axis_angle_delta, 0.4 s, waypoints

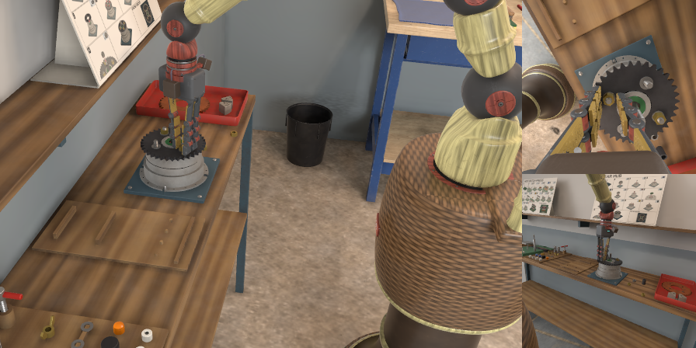R 658 19 122, 0 1 -100, 92 -39 0, 24. Base. Camera 373 1166 800, 7 -84 -54, -99 -12 6

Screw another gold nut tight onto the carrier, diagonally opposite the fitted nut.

position: 0.0 0.0 0.0; rotation: -0.04 0.00 1.00 11.2; gripper: 0.8
base: 0.0 0.0 0.0
